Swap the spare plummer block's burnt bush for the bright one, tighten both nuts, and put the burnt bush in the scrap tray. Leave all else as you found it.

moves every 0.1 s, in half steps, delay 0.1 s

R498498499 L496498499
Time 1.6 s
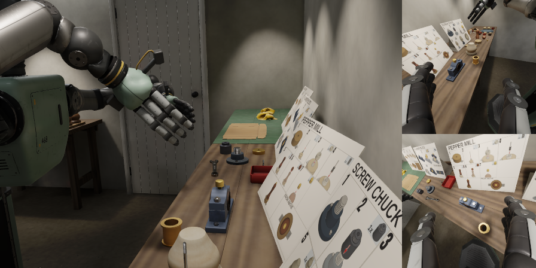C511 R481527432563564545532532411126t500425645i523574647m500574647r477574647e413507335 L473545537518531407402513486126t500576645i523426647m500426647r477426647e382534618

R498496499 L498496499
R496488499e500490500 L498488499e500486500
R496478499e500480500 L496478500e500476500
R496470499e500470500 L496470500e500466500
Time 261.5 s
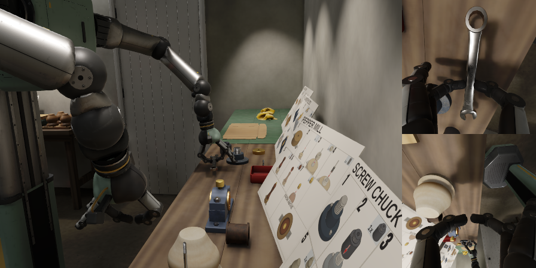C511 R465572396509590542402500520004t500488629i523602629m500510631r477602630e396468349 L513601580518598497402518507012t500517630i523423645m500488631r477422645e456481620

hold
L497498501500500500500
hold
hold
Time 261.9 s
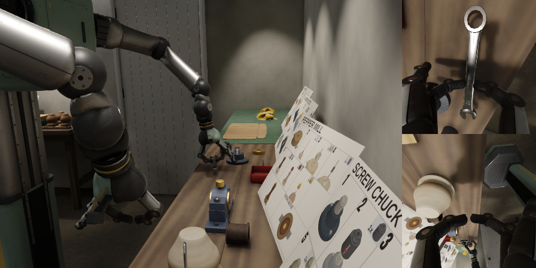C511 R465572396509590542402500520004t500488629i523602629m500510631r477602630e396468349 L513601580519598497402519505011t500516629i523423645m500488632r477422645e456481621

hold
hold
hold
R497500501 Lt500493496m500513492
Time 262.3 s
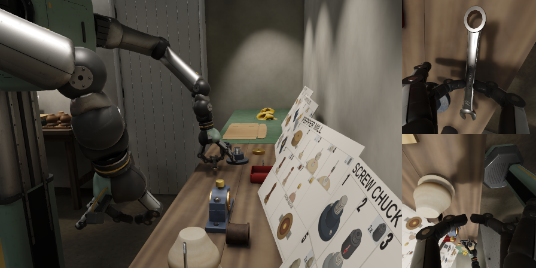C511 R465572396509590542402500520004t500488629i523602629m500510631r477602630e396468349 L513601580519598497402519505011t500516629i523423645m500488632r477422645e456481621

hold
hold
hold
L498508499
L498518499
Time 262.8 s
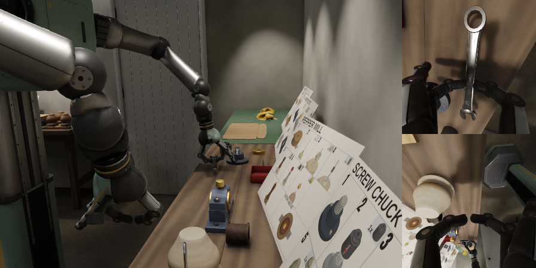C511 R465572396509590542402500520004t500488629i523602629m500510631r477602630e396468349 L513601580519598497402519505011t500516629i523423645m500488632r477422645e456481621

L497520501
L498516499e513504490
L497510501m500514491
R498498499 L498504499
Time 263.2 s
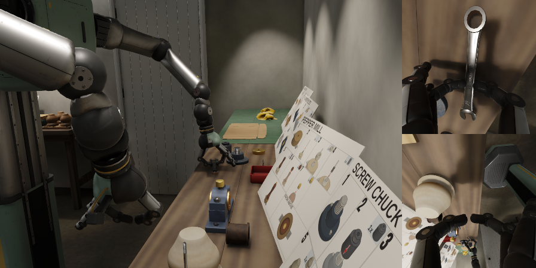C511 R465572396509590542402500520004t500488629i523602629m500510631r477602630e396468349 L513605580518598497402519505011t500516629i523423645m500488632r477422645e458483619

L496504499
L498502499
hold
hold
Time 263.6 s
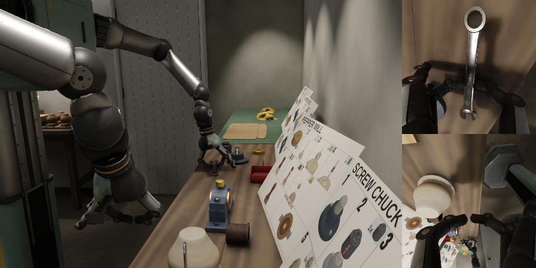C511 R465572396509590542402500520004t500488629i523602629m500510631r477602630e396468349 L513607580519598497402519505011t500516629i523423645m500488632r477422645e458483619

hold
L497500501t500496498m500507495
Lt500501500m500501500
Lm500499500
Lt500501500
Lt500501500m500498500
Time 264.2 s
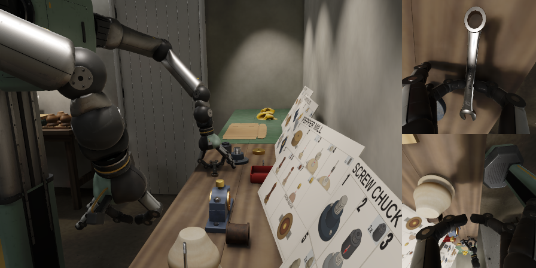C511 R465572396509590542402500520004t500488629i523602629m500510631r477602630e396468349 L513607580519598497402519505012t500517629i523423645m500487632r477422645e458483619

L498500499t500502500m500498500
Lt500505500i500490495m500494499r500490495
Lt500508501i500486492m500491499r500484491
Li500486492r500484490
Lt500504500i500487491r500486490
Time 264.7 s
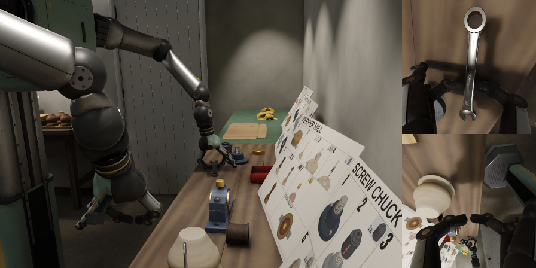C511 R465572396509590542402500520004t500488629i523602629m500510631r477602630e396468349 L513607580519598497402519505024t500522629i523413640m500480631r477411639e458483618

Lt500503500i500488492r500490493
Lt500503501i500491493r500493495
Li500494495r500496497
Lt500502501
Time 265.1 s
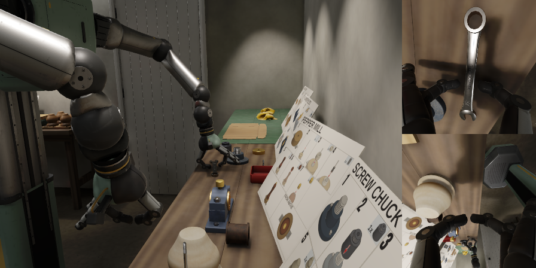C511 R465572396509590542402500520004t500488629i523602629m500510631r477602630e396468349 L513607580519598497402519505030t500524628i523401632m500477631r477399631e458483618

hold
L497498501
hold
L499496502t500501501
L500490500
L498484499t500499500
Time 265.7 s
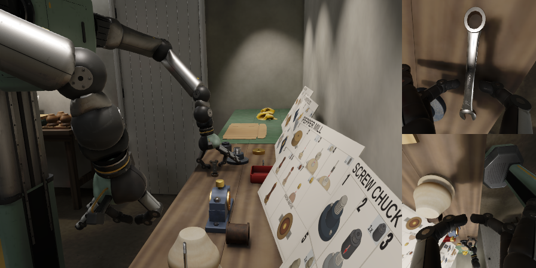C511 R465572396509590542402500520004t500488629i523602629m500510631r477602630e396468349 L513606580519598497402519505031t500526629i523398629m500477631r477398629e458483619

L498474499
L497462497499500502500
L495450491500502504500
L488440480503504510500t500499500
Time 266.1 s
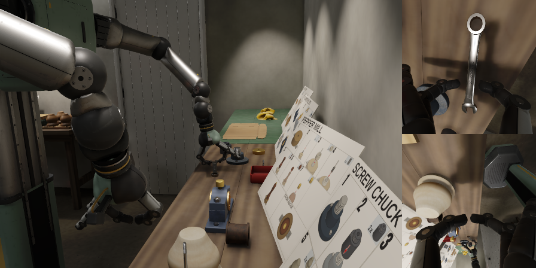C511 R465572396509590542402500520004t500488629i523602629m500510631r477602630e396468349 L512600580518598497402518505031t500525629i523398629m500477631r477398629e456480621

L488442476504504512500
L490452477502504512500
L491470484501502507500
L495484491
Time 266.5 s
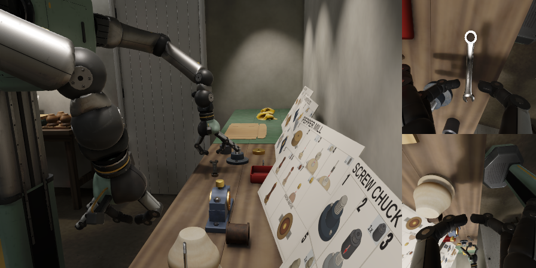C511 R465572396509590542402500520004t500488629i523602629m500510631r477602630e396468349 L511590575511599498401511508030t500525629i523398629m500477631r477398629e457477620

hold
L499498502499500502500
hold
hold
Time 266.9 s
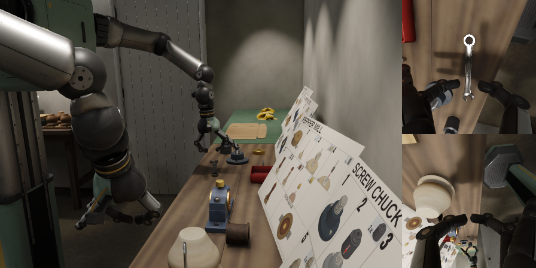C511 R465572396509590542402500520004t500488629i523602629m500510631r477602630e396468349 L510588575509600498401509508030t500524629i523398629m500477631r477398629e458477620

hold
Lt500502502m500498502
Lt500511510m500488510
Lt500529517m500469516
Lt500541514m500461513
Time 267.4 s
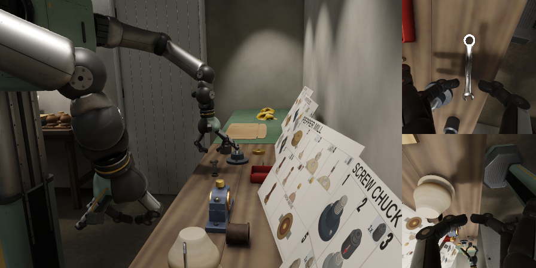C511 R465572396509590542402500520004t500488629i523602629m500510631r477602630e396468349 L510588574509600498401509508036t500527632i523398629m500474635r477398629e458477620

Lt500540506m500466506
Lt500525500
Lt500513498m500489499
hold
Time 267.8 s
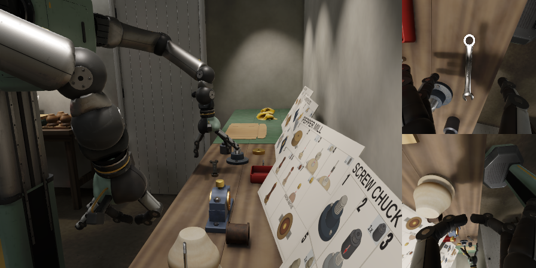C511 R465572396509590542402500520004t500488629i523602629m500510631r477602630e396468349 L510588574509600498401509508122t500571646i523398629m500431648r477398629e458477620

Lm500497499
L498496495500504500500t500497500m500503500
L498490482500514500500t500493500m500507500
L499484470500524500500t500491500m500510500
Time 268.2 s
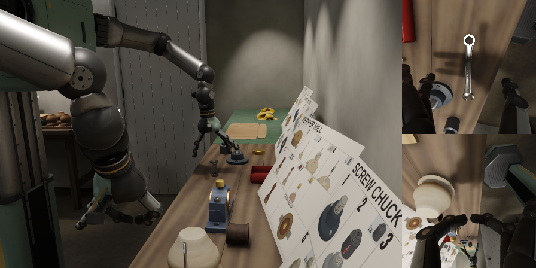C511 R465572396509590542402500520004t500488629i523602629m500510631r477602630e396468349 L510587574509600498401509511126t500573646i523398629m500429647r477398629e459477620

L501480460498530499500t500490499m500510499e521490485
L501480455498534499500t500491499m500510499
L501478453498534499500t500492499m500510499
L500480451497534501500t500494500m500510500
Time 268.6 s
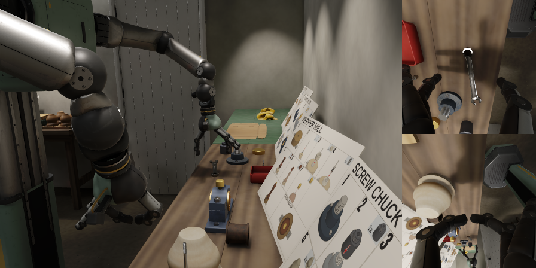C511 R465572396509590542402500520004t500488629i523602629m500510631r477602630e396468349 L511584566509600495405510530104t500562645i523398629m500441647r477398629e462475617

L500480452497534501500t500494500m500511500
L501480449498536499500t500493500m500511500
L503482449498536499500t500492500m500505500
L503484449498536499500t500491500m500505500
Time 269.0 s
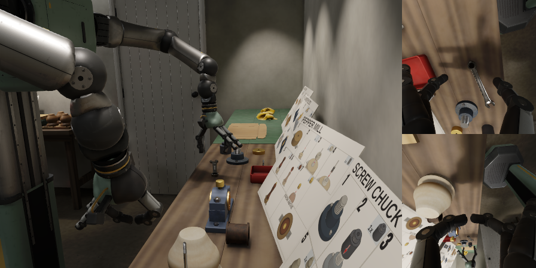C511 R465572396509590542402500520004t500488629i523602629m500510631r477602630e396468349 L511580555507599492417510554085t500556645i523398629m500453646r477398629e466474613

L501484449496536499500t500491500
L499484448497536497500t500501500m500505500
L501486449497534497500t500494500i500503503m500517498r500502502e528494468
L503486445497534497500t500501500i500499500m500500501r500500499e533488461
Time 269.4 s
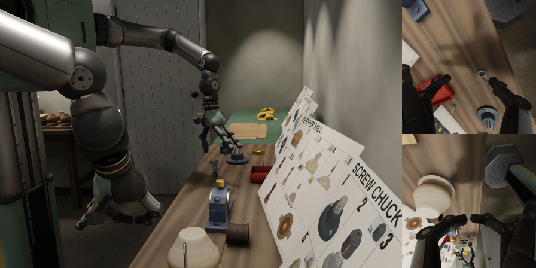C511 R465572396509590542402500520004t500488629i523602629m500510631r477602630e396468349 L512577543505599489434512574072t500548645i523398629m500458646r477398629e471474608

L502488447497534497500t500497500m500496501e530492462
L502490447497536497500t500497500i500499499m500492501r500498498
L503490445497536497500r500498498
L501490444497534497500
